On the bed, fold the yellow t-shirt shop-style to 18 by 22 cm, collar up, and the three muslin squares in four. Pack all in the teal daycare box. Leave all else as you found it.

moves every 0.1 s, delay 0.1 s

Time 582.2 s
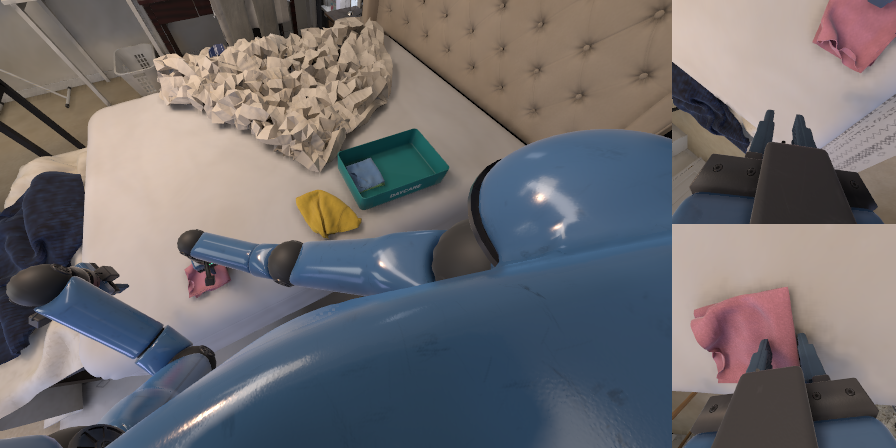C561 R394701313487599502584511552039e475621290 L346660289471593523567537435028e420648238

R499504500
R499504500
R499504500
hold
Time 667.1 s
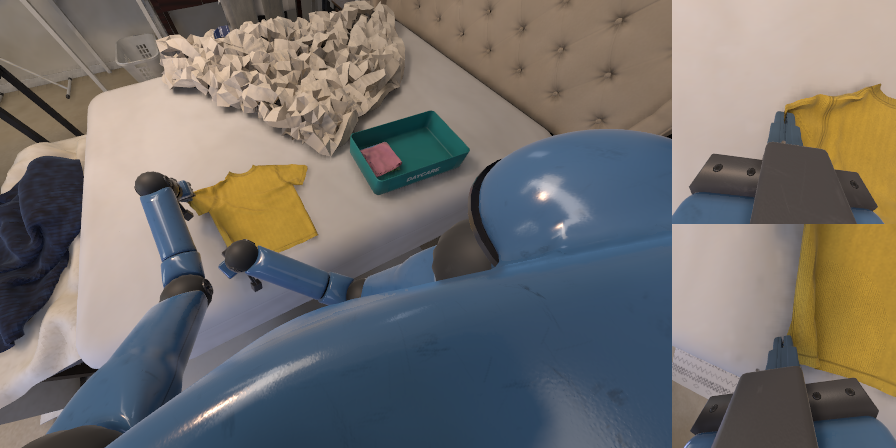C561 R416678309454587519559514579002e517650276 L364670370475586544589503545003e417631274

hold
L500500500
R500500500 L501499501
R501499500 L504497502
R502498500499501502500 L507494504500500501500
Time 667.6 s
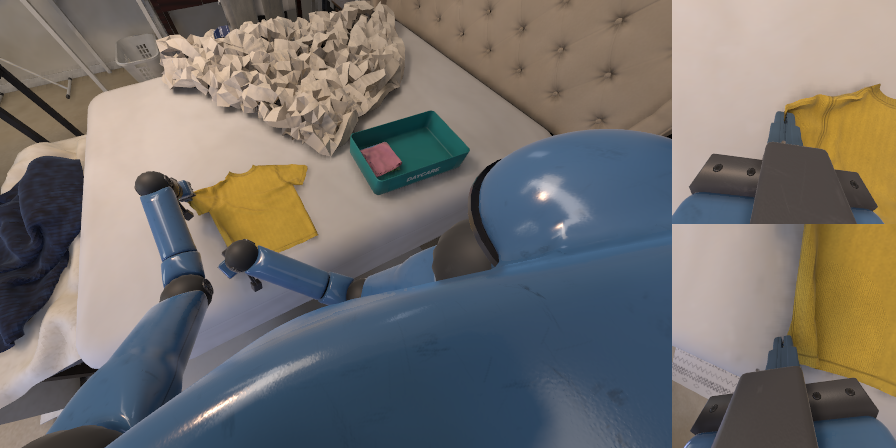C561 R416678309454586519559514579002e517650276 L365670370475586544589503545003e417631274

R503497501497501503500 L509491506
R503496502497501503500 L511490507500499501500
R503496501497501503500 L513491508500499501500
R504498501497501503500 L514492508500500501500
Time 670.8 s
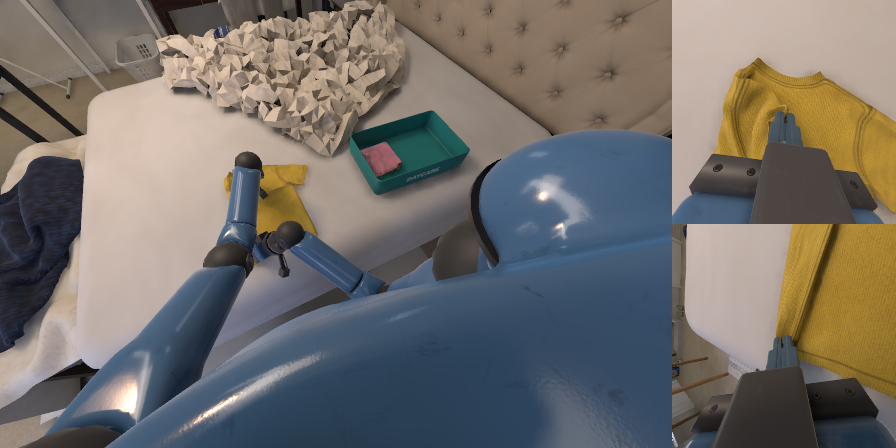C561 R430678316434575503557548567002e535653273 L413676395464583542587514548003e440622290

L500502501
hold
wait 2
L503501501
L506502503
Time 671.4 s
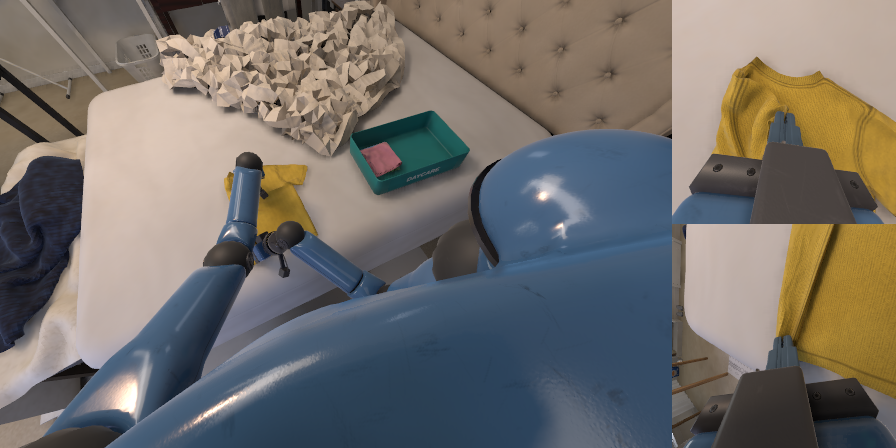C561 R431678316434575503557548567002e535653273 L414676395464583542587514548003e440621291

R501501501 L506502504
R501501501500500501512 L505502503500500500512
R499500499 L501502500
R498499497500500500515 L498501499500500500516
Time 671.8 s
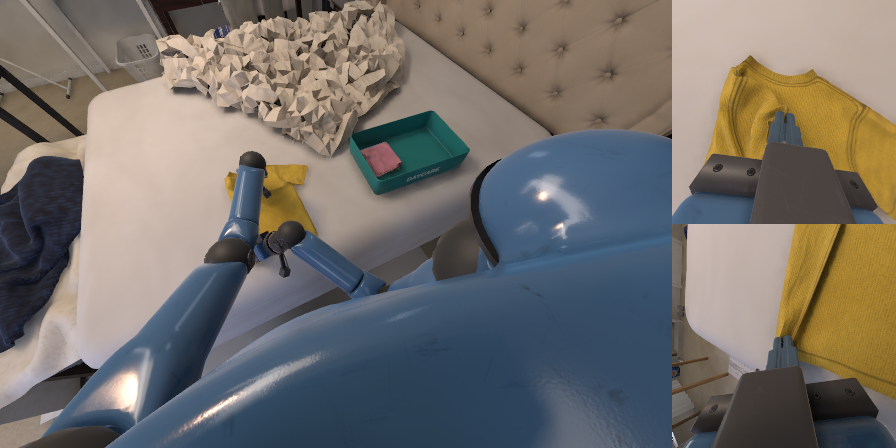C561 R431678316433574503557548567002e536653273 L416677396464583542587513548003e441620292

L498501499
R501501500 L501501501
R506501503 L507501503
R511502505501500499500 L512501506
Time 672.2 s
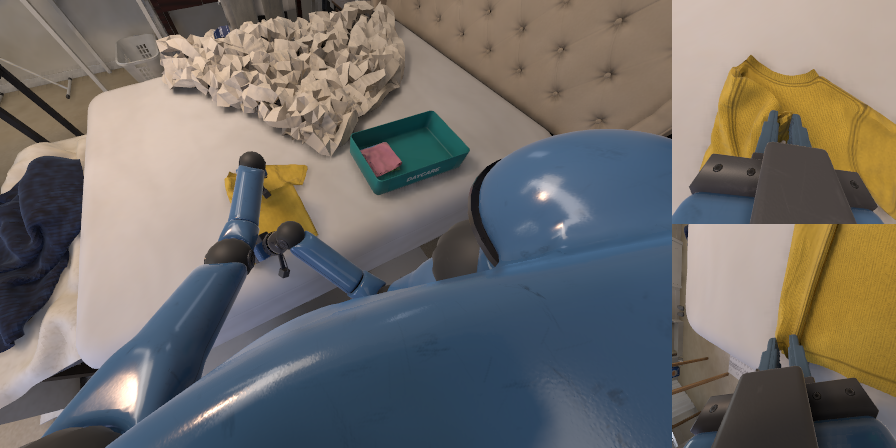C561 R431678316433575503557548567017e536653273 L416677396464583542587513548019e441620292

R514502507504501497500 L514501507502501499500
R516502508505502495500 L515500508505501498500
R517500509505502495503 L516501508505502497500
R519497511505502494506 L516499509504503496503
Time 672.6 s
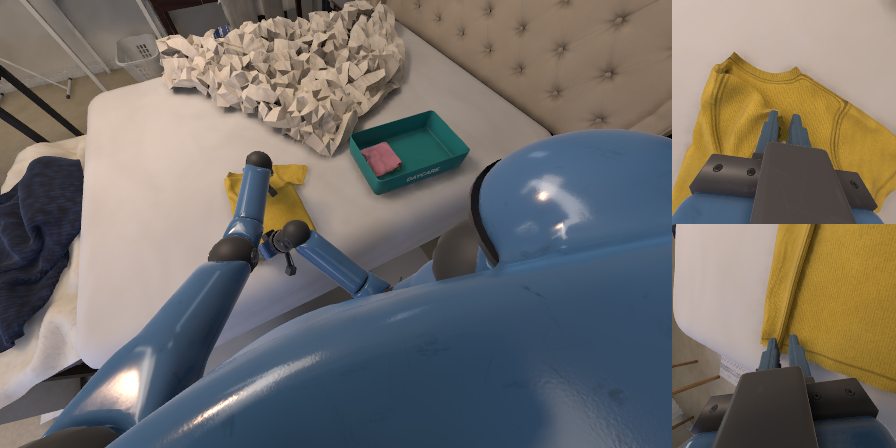C561 R437678319437578508560542568017e538654272 L422677399466582546588510547019e444619292

R523493515505503493500 L515494507503504495500
R525488519506505492510 L514489504502505496506
R527482524507505491500 L513481498500506497500
R526479527506505491500 L511477493499506497500
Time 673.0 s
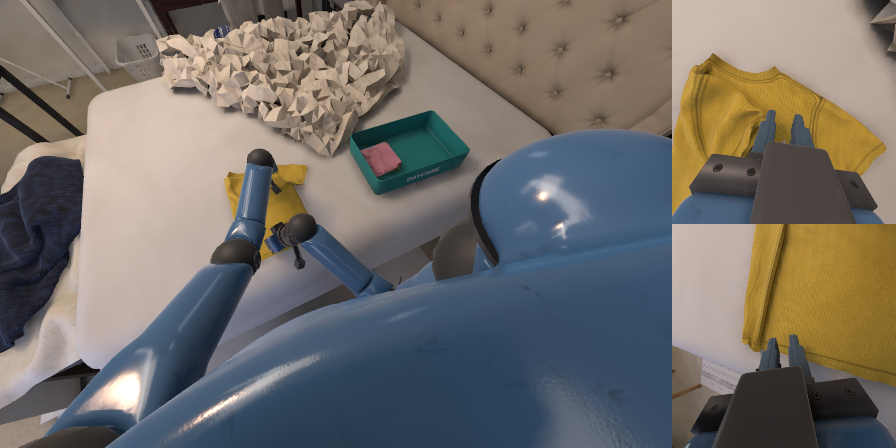C561 R448673326447583518568529568017e539654271 L429673401474582551591503541025e445620291

R516487518504503494500 L507485495499504498500
L502497498
R500501501500500499500
hold
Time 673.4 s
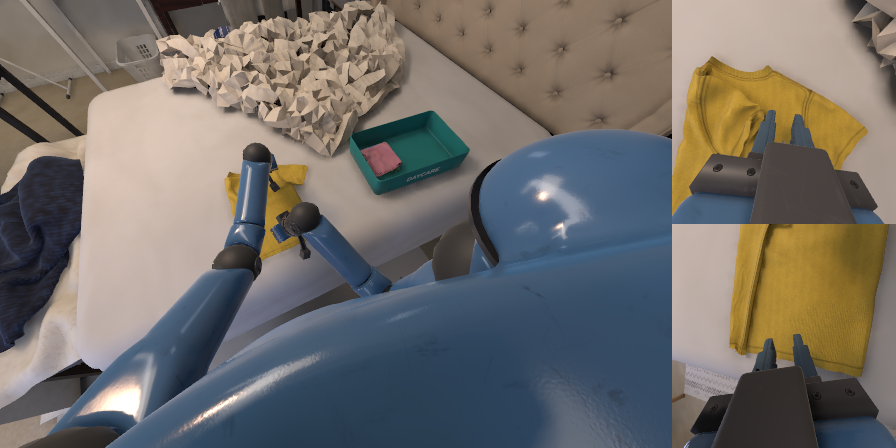C561 R453668332454585523572521566027e537654273 L431667399479583551593501537025e445623289

hold
hold
R503500503 L499499499
R508498507500501499500 L497498497
R514496512 L495498494500500501500
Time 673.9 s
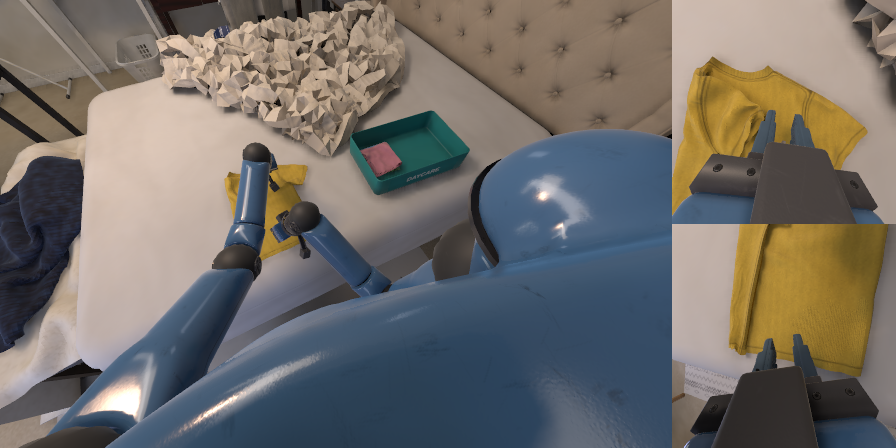C561 R454668333454586523572521566027e537654273 L431667399479583551593501537025e445623289

R519495517500501499500 L494496491
R523494520499501498500 L494495488499500501500
R524493522499501497500 L494495487
R523493523 L494496486498499501500
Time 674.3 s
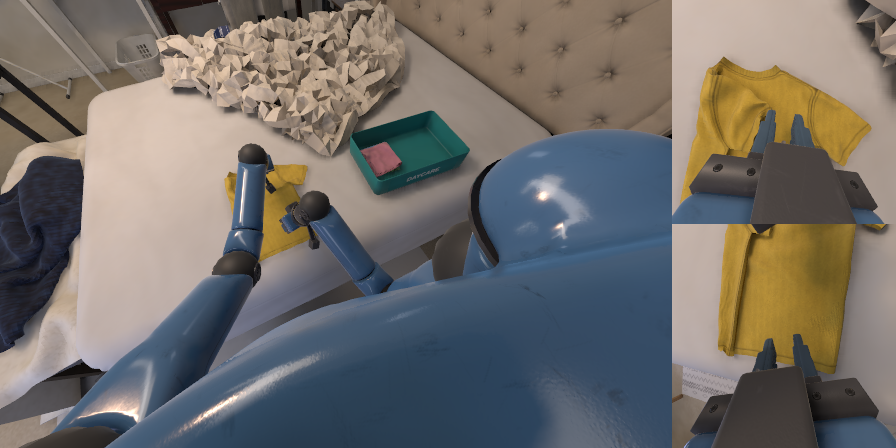C561 R462666340456587523573520565027e536653275 L429664395478583551593502537025e444626286

R523495523500501498500 L494496485
R522496521500501497500 L495497484498499501500
R520496521500501497500 L495498483498499501500
R519497521500501497500 L495498482498499501500
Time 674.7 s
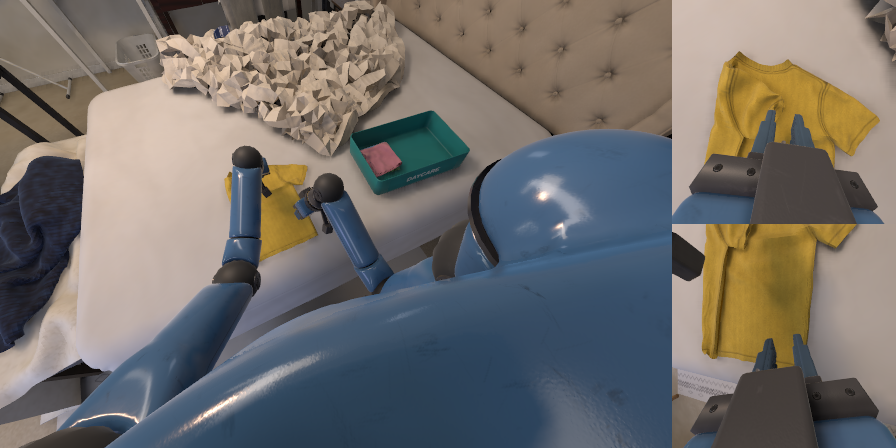C561 R472663349459588523575518564027e535653279 L426662389476584549592504538025e443630282

R518499520499501497503 L495499481498499501500
R516500520499501498500 L496500480497499502500
R514500522500501498500 L498501479497499502500
R510501524500501497500 L501502477497499502500
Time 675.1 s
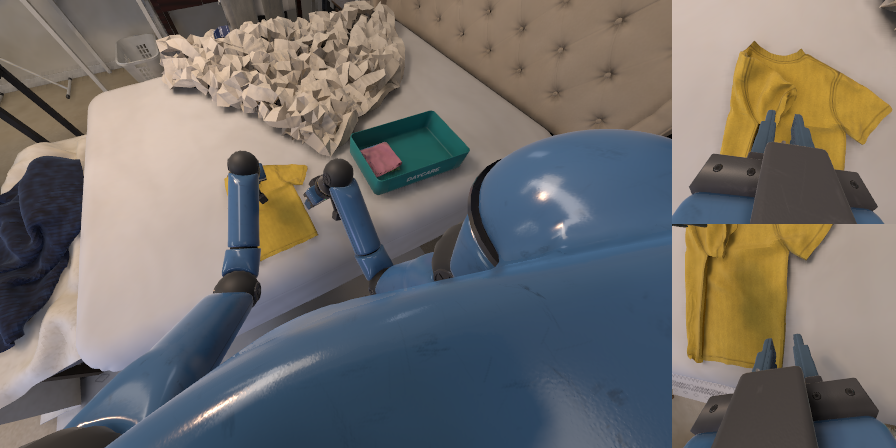C561 R480661359463590523576516563030e533652285 L424661380474585546592507539025e443635277

R505502528500502497500 L503502473497499502500
R501502531500502498500 L506502470497499502500
R498501533500501498500 L508503468496498502500
R496501534499501497500 L509503467496498502500
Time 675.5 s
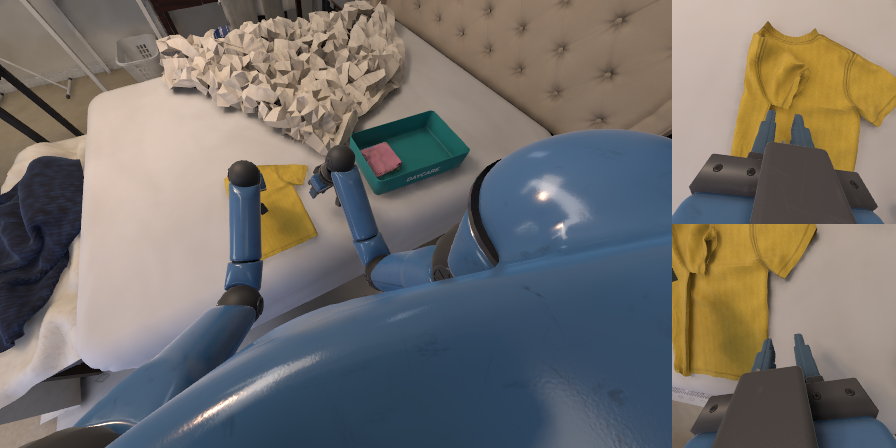C561 R483662371466591523578513561030e531650294 L425661368471586542591512540025e444640269

R493502535 L509503466496498502500
R491502534500501498500 L510503466496498502500
R491502532500501498500 L509503466496498502500
R490502529500501498500 L508503467496499502500
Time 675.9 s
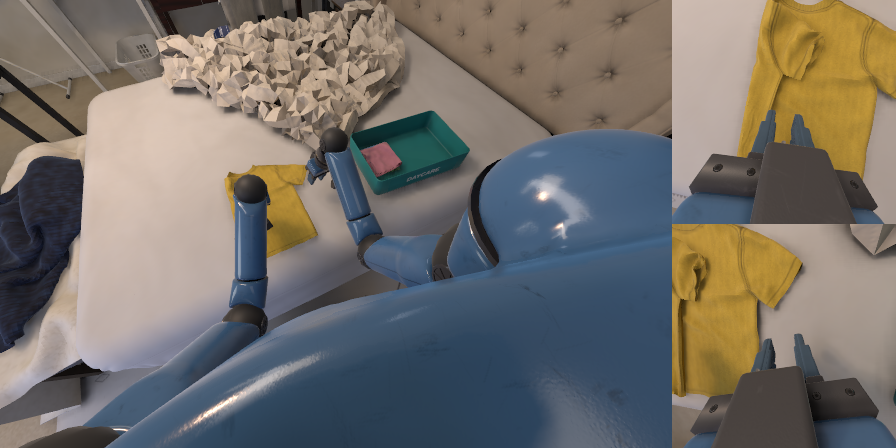C561 R480662386470593522579511560030e526644307 L429662354467587536589517542025e446645259

R490502527500501498500 L507504469495499503500
R490504524 L506506470495498503500
R491506522501501498500 L505508471496498502500
R491508521 L504510471497499502500
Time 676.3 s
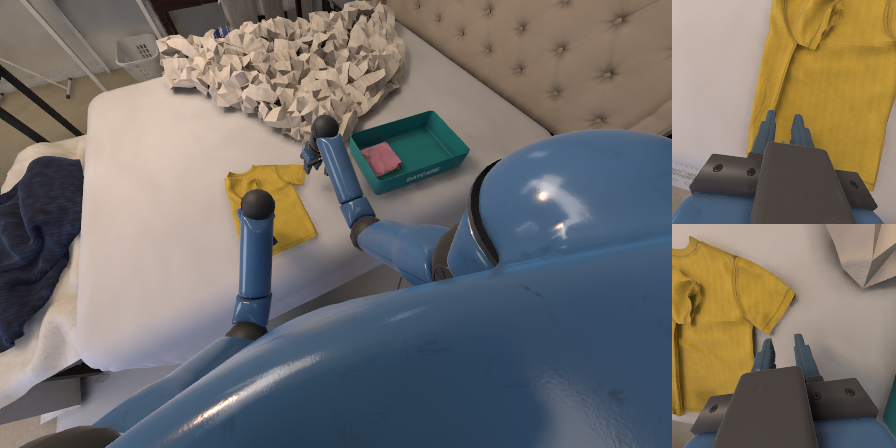C561 R476663398473594521580510559030e521638317 L432663339463588530588523542025e448649251

R490510521500501499500 L504513471497499502500
R490512520 L503515472496498502500
R489513519500501499500 L503517473496498502500
R489513517500501498500 L503517474496499502500
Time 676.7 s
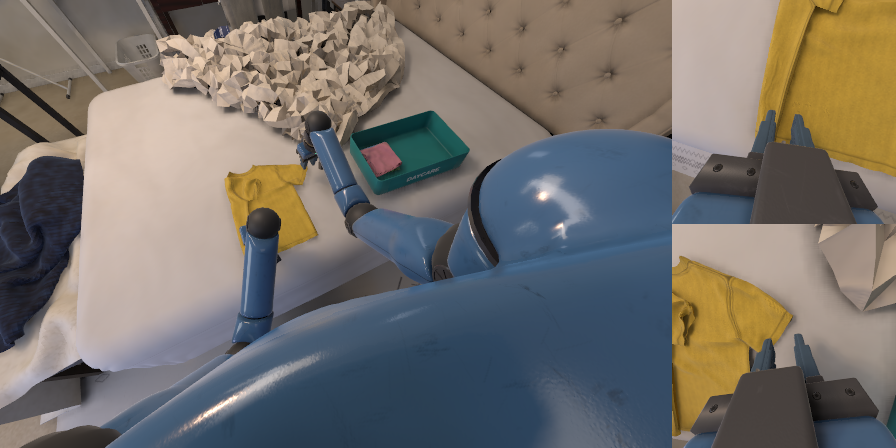C561 R472667408475594522581508558030e518632324 L434668327459588525586528543025e448652241

R490512514 L502515477497499502500
R492509509 L501512484498499501500
R495506506 L501508490
hold
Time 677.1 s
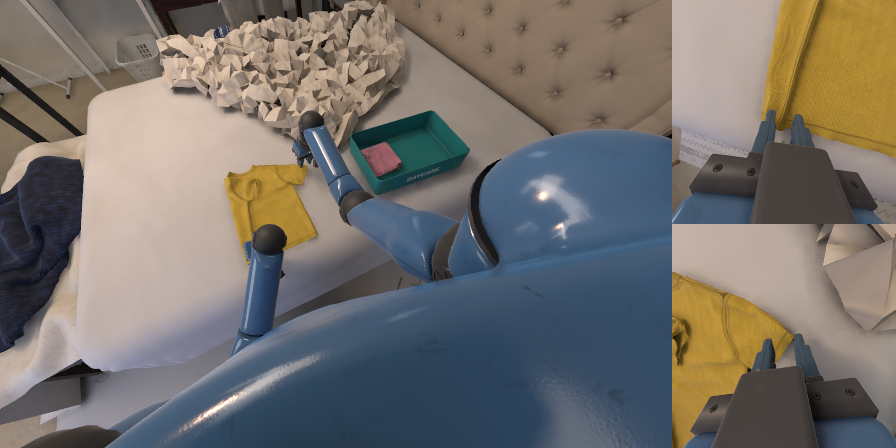C561 R467672414477595522581507558030e514626329 L435674317457588520585532543025e447653232

L501502499499500500500
hold
R500501500 L500501500
hold
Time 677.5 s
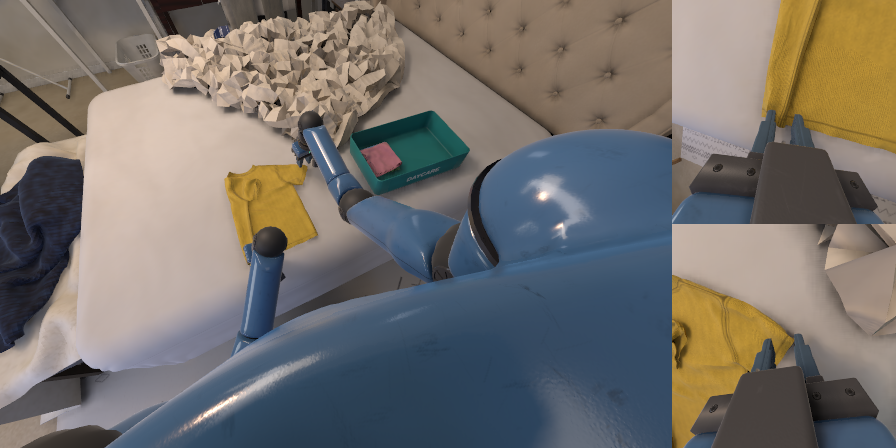C561 R467673414477595522581507558030e514625329 L435675316457588519585532543025e447653231

L499505500
L499509500
L498510499
L498509499
hold
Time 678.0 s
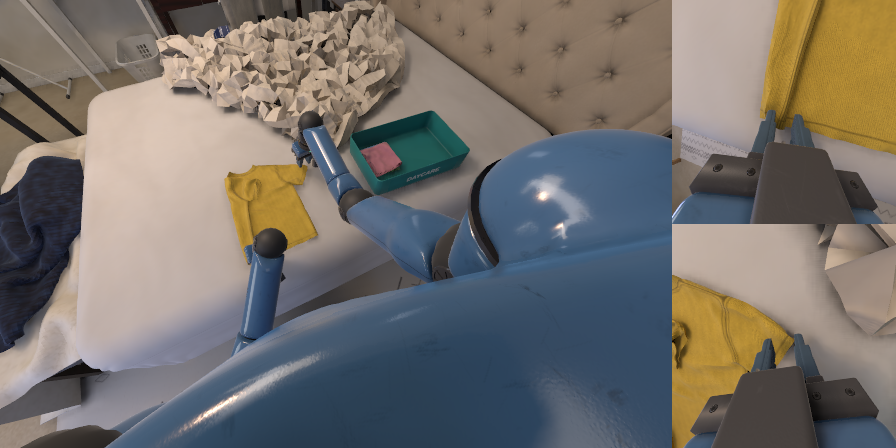C561 R467673414477595522581507558030e514625329 L434678316457588519585532543025e447653230

hold
L500501500
hold
L500501500500500500494
hold
L499501499500500500490
L498501499
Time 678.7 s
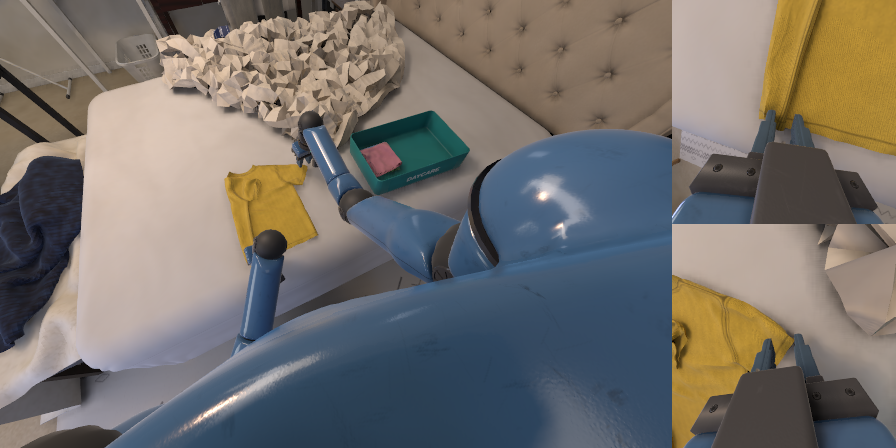C561 R467673414477595522581507558030e514625329 L434679316457588519585532543025e447653230

L498502499500500500490
L499501499500500500496
L499501499500500500494
L498501500
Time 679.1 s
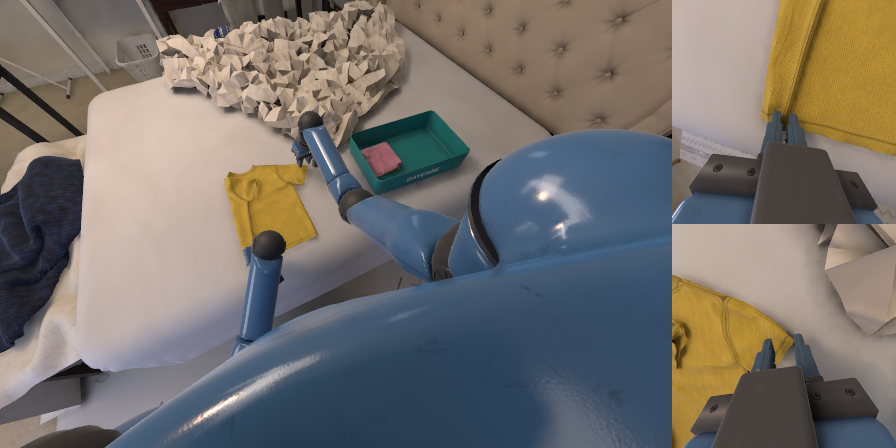C561 R467673414477595522581507558030e514625329 L433679315457588519585532543006e447653229

L498501500500500500494
L499501499
L499501499
hold
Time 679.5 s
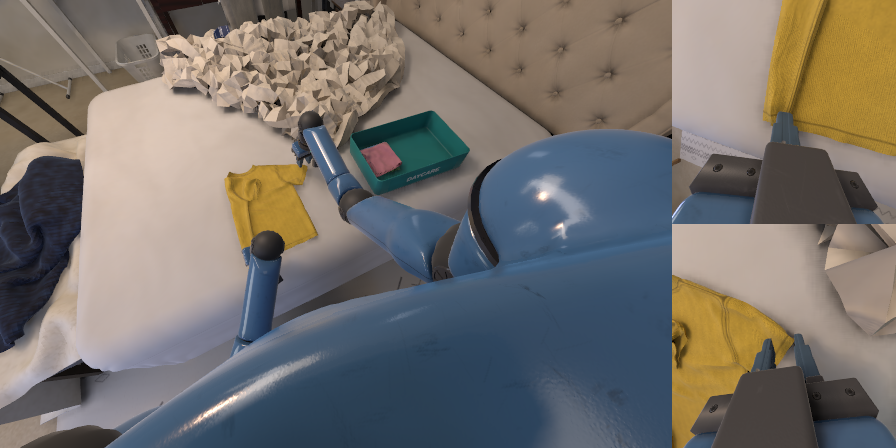C561 R467673414477595522581507558030e514625329 L433679315457588519585532543000e446653229

hold
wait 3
L499503499
L498504499
L498505499
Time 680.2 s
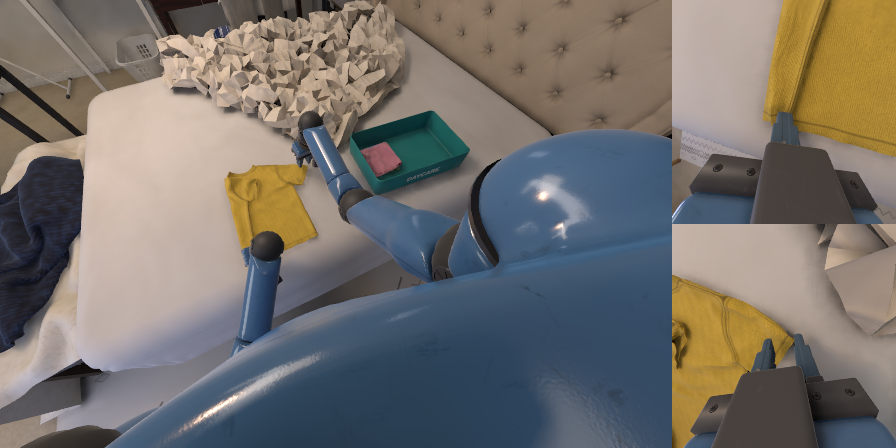C561 R467673414477595522581507558030e514625329 L432680315457588519585532543000e446653228

L499504499
L502503501
L504502502
L506502503
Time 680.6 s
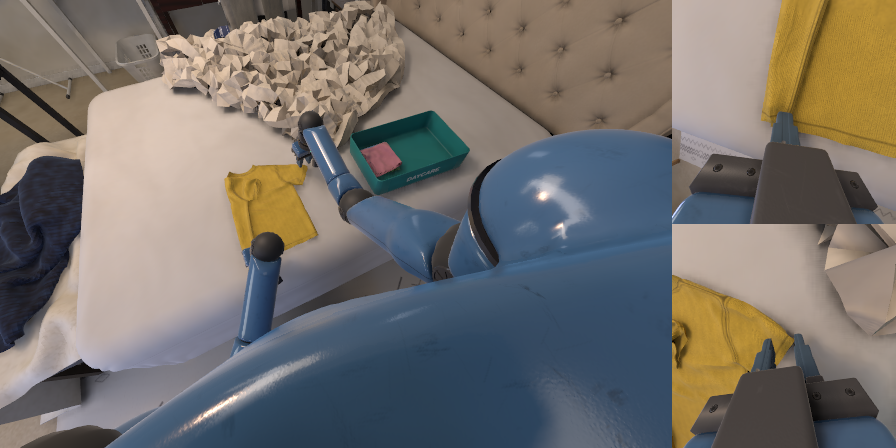C561 R467673414477595522581507558030e514625329 L433681315457588519585532543000e446653228

L508502504
L509501504
L508500504
L507501504
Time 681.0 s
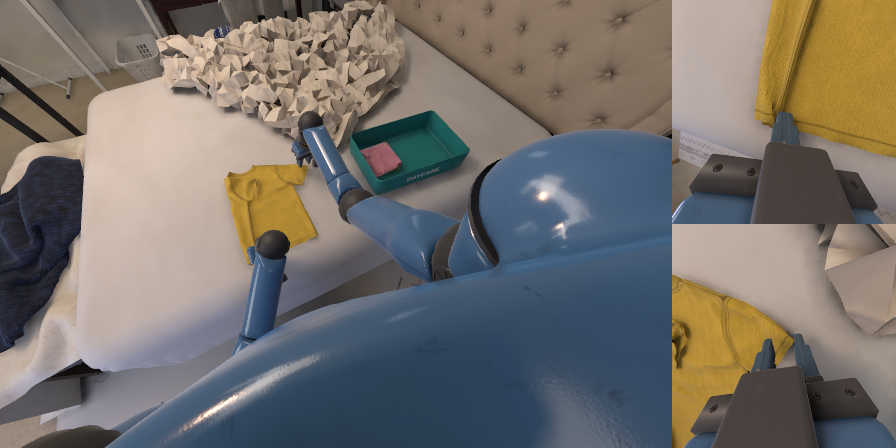C561 R467673414477595522581507558030e514625329 L436681317457588519584532543000e447653230

L507500503500500500510
L505497502500500500507
L505493502501500500514
L508489504
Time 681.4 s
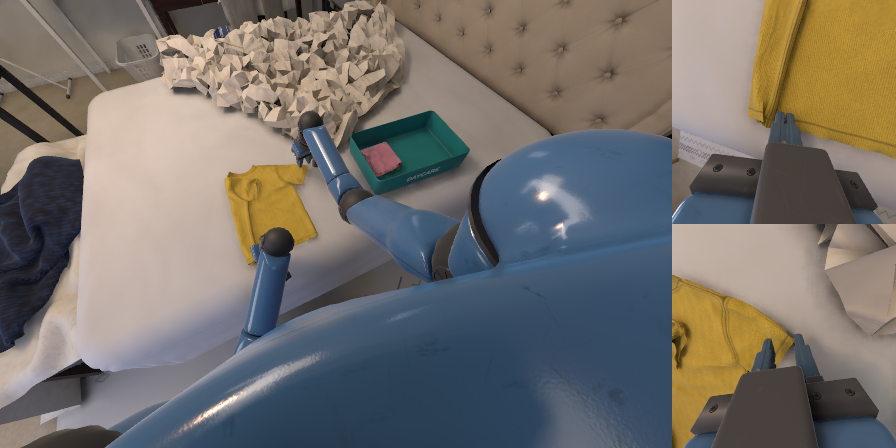C561 R467673414477595522581507558030e514625329 L438679318457588519584532543008e448653232

L510488505500500500500
L507492503
hold
hold
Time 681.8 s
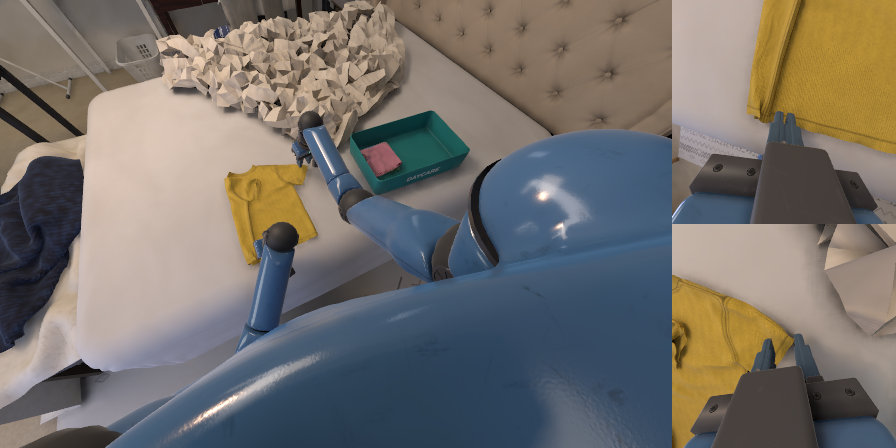C561 R467673414477595522581507558030e514625329 L442675319457588519584532543004e449653235

hold
hold
hold
L503500502500502499500
L507499504500504498504
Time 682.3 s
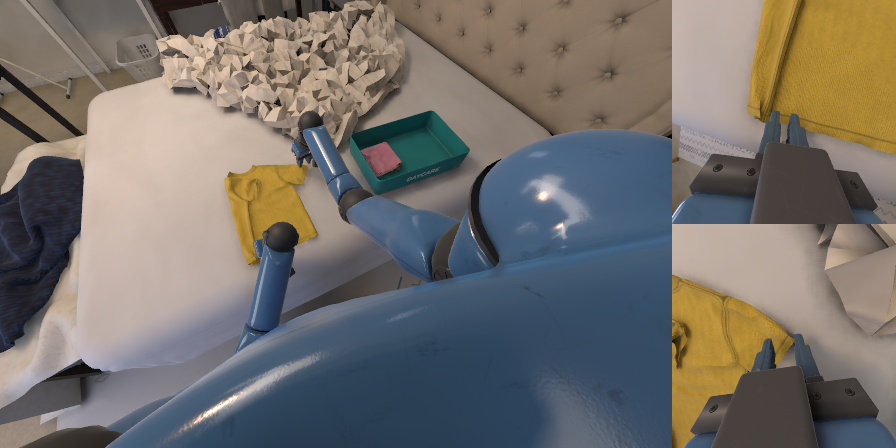C561 R467673414477595522581507558030e514625329 L442675319457588519584532543014e449653235

L513497507501507497500
L519496509502509496504
L523496510502511496500
L525497512502512496503
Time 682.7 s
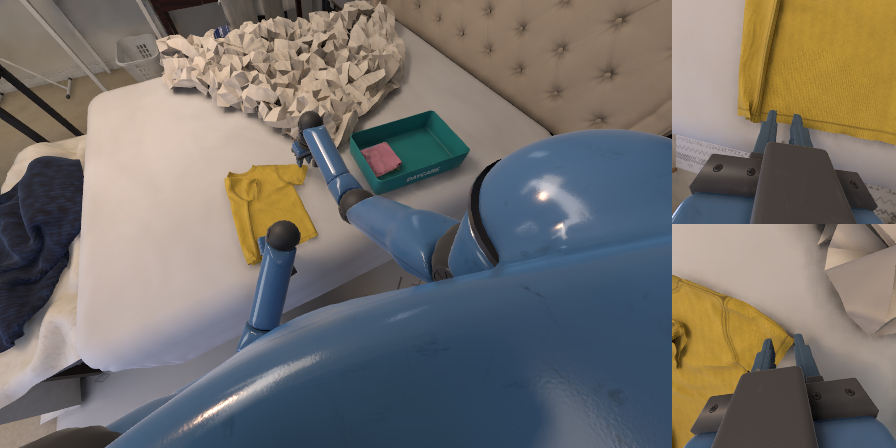C561 R467673414477595522581507558030e514625329 L447674322463589525590528535022e449652236

L525498512502512495500
L525499512502511495500
L525500512501511495500
L526501512501511495500
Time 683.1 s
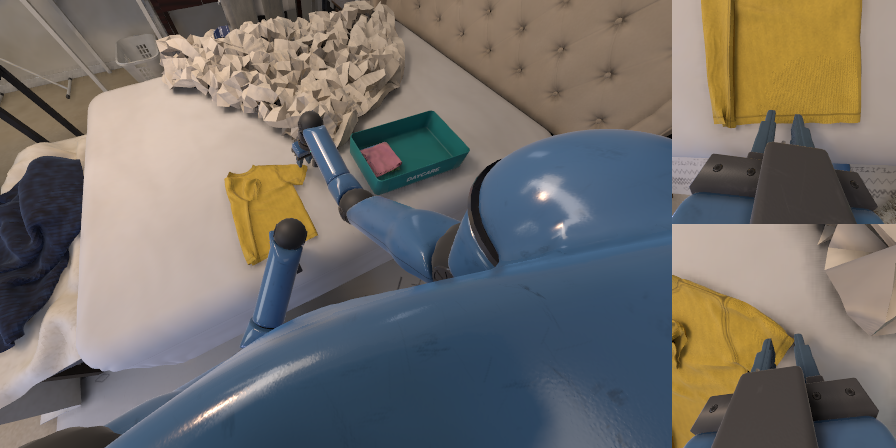C561 R467673414477595522581507558030e514625329 L458672327474591533596521519025e451652238

L526503512502510496500
L525505512502510496503
L525506512502510496500
L525507511501509496504
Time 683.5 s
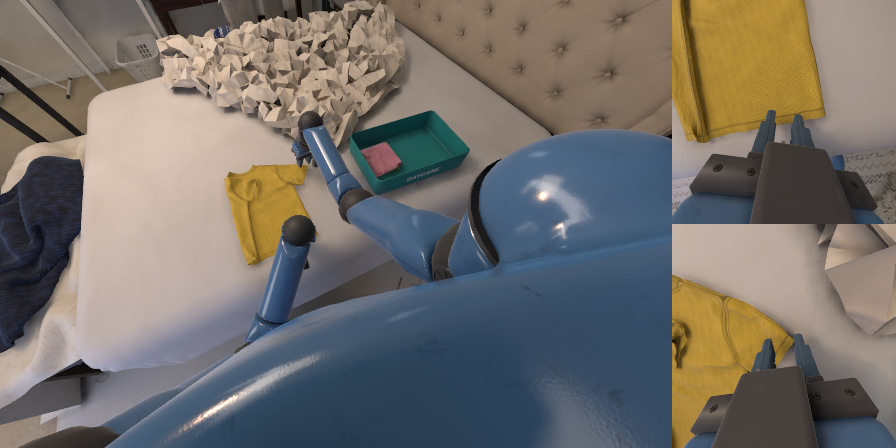C561 R467673414477595522581507558030e514625329 L469673333485591538599515504025e453651241

L522508511501508496500
L519509510501507497500
L515507506501505498500
L510504504501503498500
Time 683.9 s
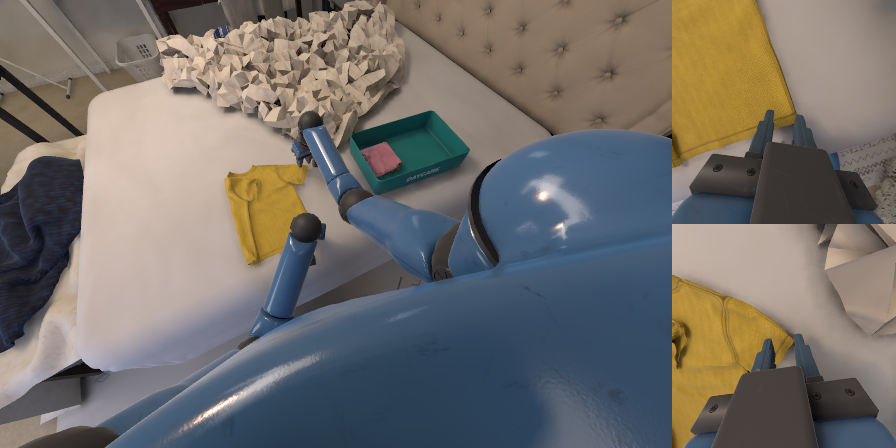C561 R467673414477595522581507558030e514625329 L479676337495591540599509492029e454650243

L504503502
hold
hold
hold
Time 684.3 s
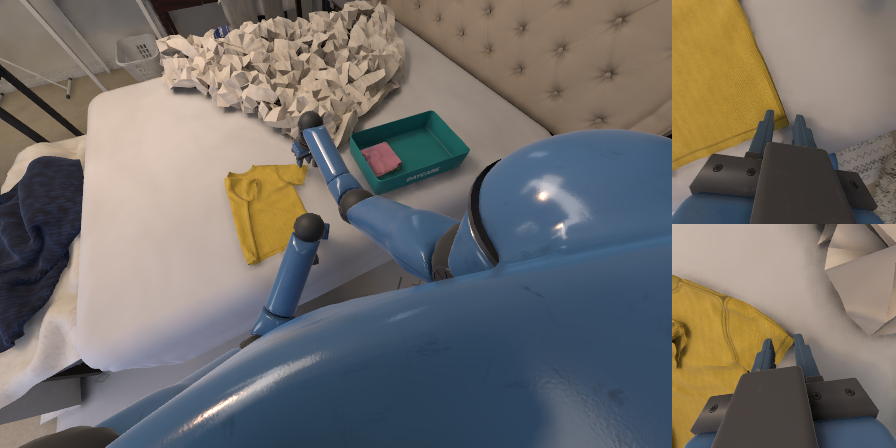C561 R467673414477595522581507558030e514625329 L482677338497591541599508489029e455650244

R499510500 L500505501
R499519500 L500510502
R499523501 L500513502
R499521501 L500512502
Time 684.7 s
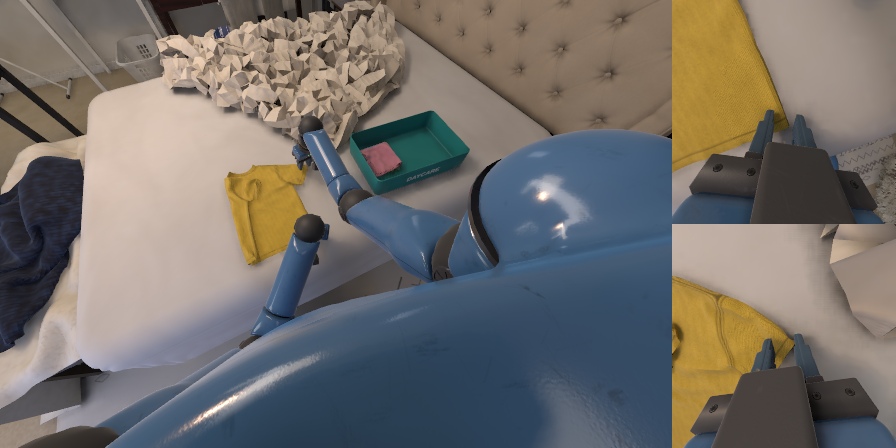C561 R467678414477595522581507558030e514625329 L482680339497591541599508489029e455650244

R499513500 L500507501
hold
hold
hold
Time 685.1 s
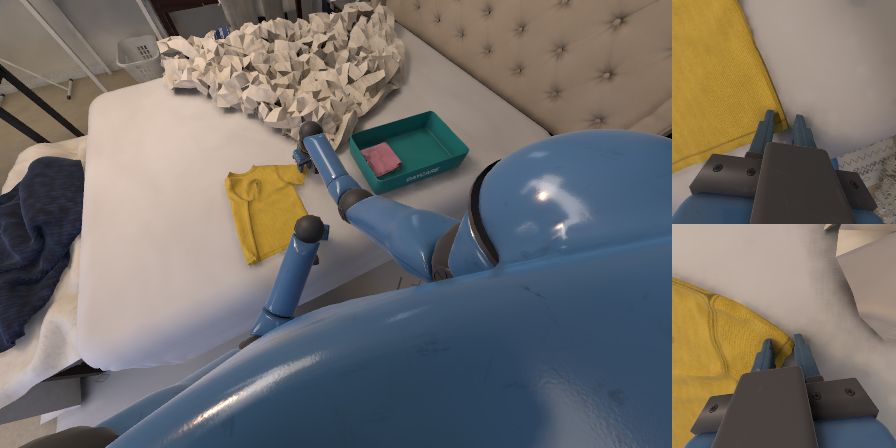C561 R466681415477595523582506558030e514625330 L482681340498591542599507489028e454650244

R500506500
L500505500
hold
R500505500499500500500 L500504500
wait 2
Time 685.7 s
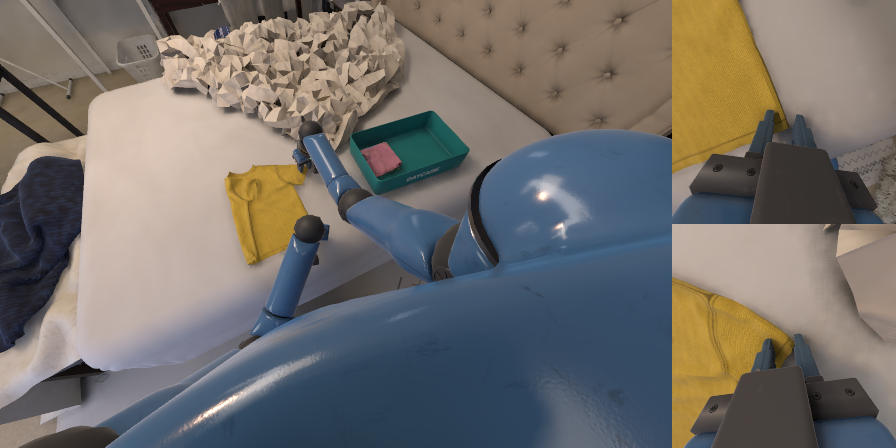C561 R466681415478595522582506558030e514625330 L482681339498591542599507489029e454650244

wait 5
R500504499499500500495 L499504500500501501496
hold
R499505499499500501490 L498504500499500500492
R498505498
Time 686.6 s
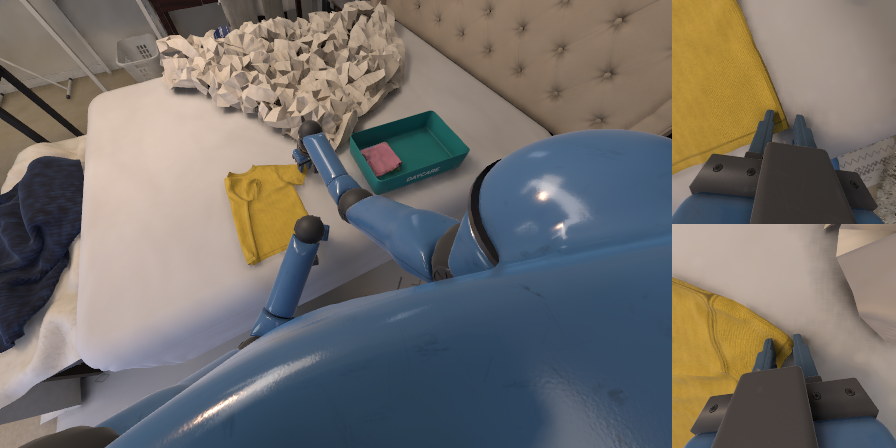C561 R466681415478595522582506558021e513625330 L482681339498591542599508488029e454651243

R497505498500500500496 L497503500500500501487
R497505498
R497504498499500500494 L498503500500500500495
L498503501
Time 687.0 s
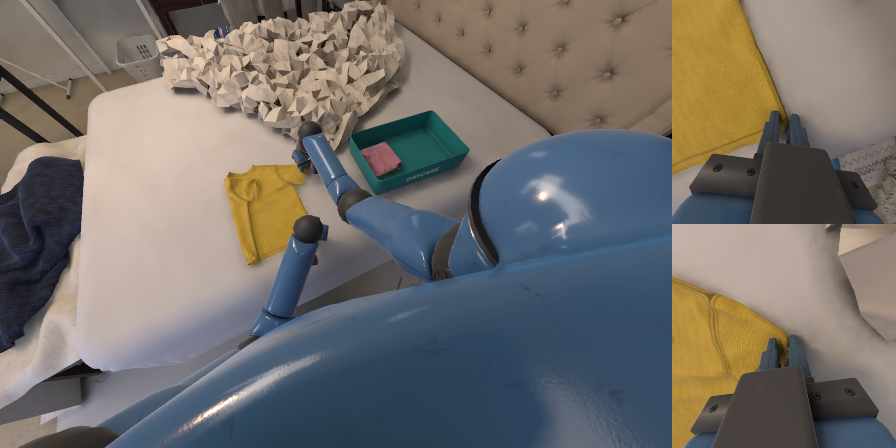C561 R466681414477595522582506558012e513625329 L481681339497591542599508489011e454651244

R499505499500500500497 L498504501499500500497
R498505499 L497504500
R499505499500500500497 L498504500500500500497
R499505499 L498504500
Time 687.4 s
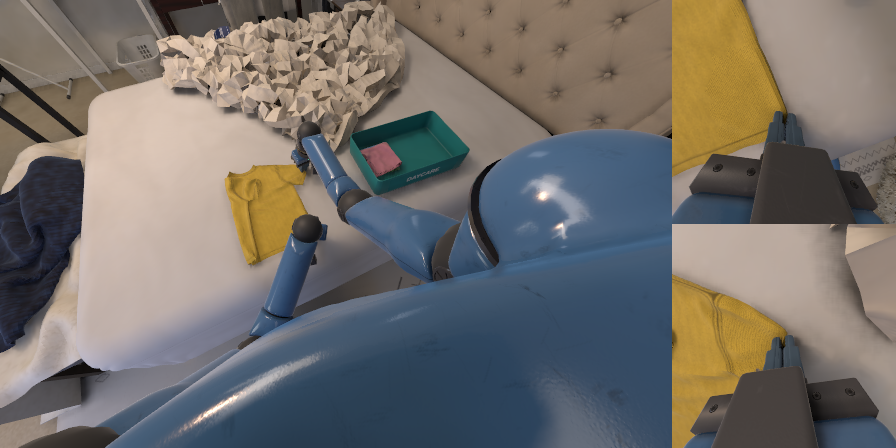C561 R465681414477595522582506558003e513625329 L480681340498591541599508489002e454651244

R499505499 L498504500
R498505498 L498504501
L498504500
R499505499499500500490 L498504500
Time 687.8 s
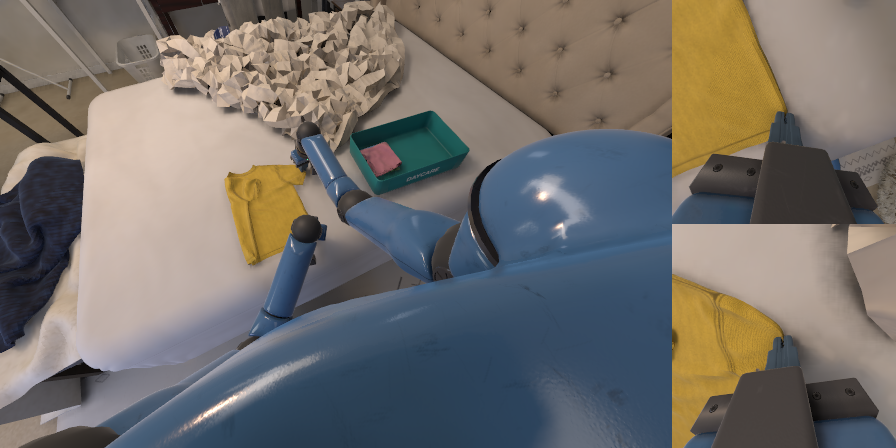C561 R464681414477595523582506558003e513626329 L480681340498591542599508489002e453651244

hold
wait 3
R499502499 L498503500
R498498499500500499500 L498501500
R496492499501500499500 L498499500500499499500
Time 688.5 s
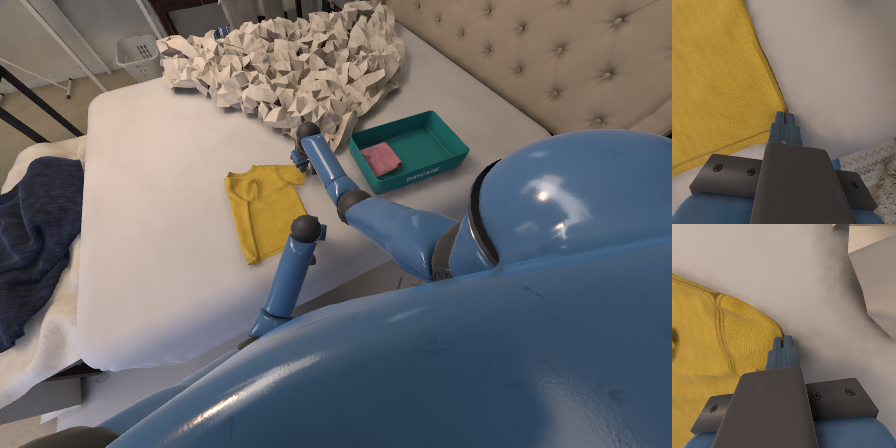C561 R464681413477595522582507557002e513625329 L479681339498591542599507489002e453651243

R494486498502501499500 L497496500501499497500
R492483497502501499500 L497494499501499496500
R491482496502501499500 L498493498501499496500
R490483496502501499500 L497494498501499496500
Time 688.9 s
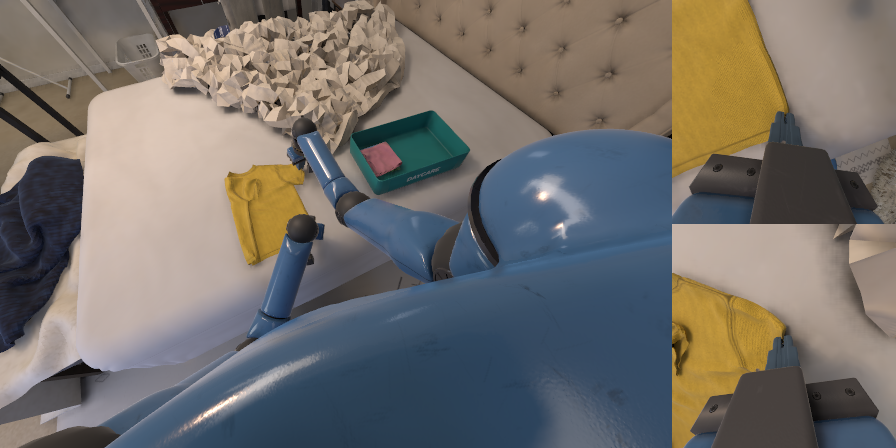C561 R462675412478595524582504557002e511626327 L479679339501591542599504490002e453651242

R488486495502502499500 L496495498501499496500
R486487493503502499500 L496495498501498496500
R485487493503501499500 L496495498501498496500
R483489492502501499500 L494496497501498496500
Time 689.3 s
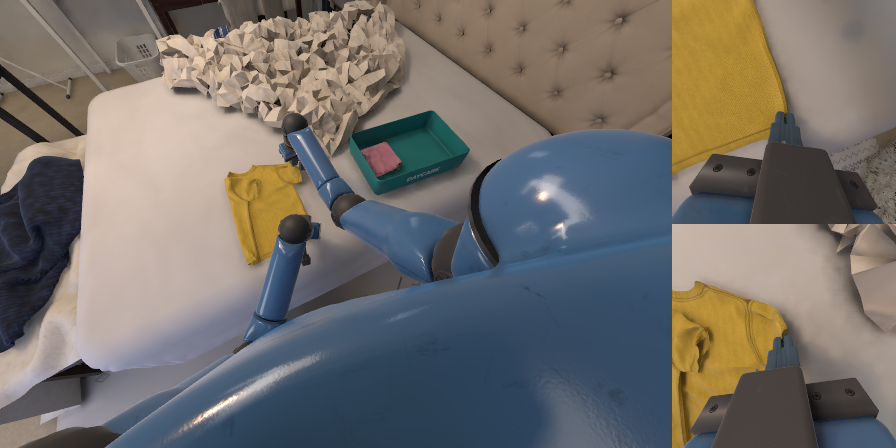C561 R457668410480594528584501555002e509626325 L477676338505590544600498492002e451651241

R483490491502501498500 L493497497501498495500
R482492491503501499500 L494497497501499495500
R482493492503502499500 L493497497501499495500
R482495491502502499500 L493497496501498495500
